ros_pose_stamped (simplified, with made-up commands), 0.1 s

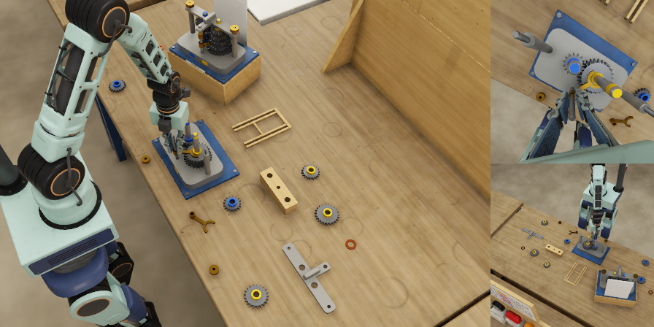R 361 149 100, -1 0 -100, 71 -70 0, 17. Base. Camera 86 -751 1301, 29 50 -81, 87 -50 0
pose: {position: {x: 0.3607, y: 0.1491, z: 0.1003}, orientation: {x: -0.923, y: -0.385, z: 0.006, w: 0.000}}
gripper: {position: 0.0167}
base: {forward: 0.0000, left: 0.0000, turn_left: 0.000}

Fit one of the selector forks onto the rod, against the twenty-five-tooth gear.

pose: {position: {x: 0.3606, y: 0.1494, z: 0.0986}, orientation: {x: -0.923, y: -0.385, z: 0.005, w: 0.001}}
gripper: {position: 0.0000}
base: {forward: 0.0002, left: 0.0000, turn_left: 0.000}
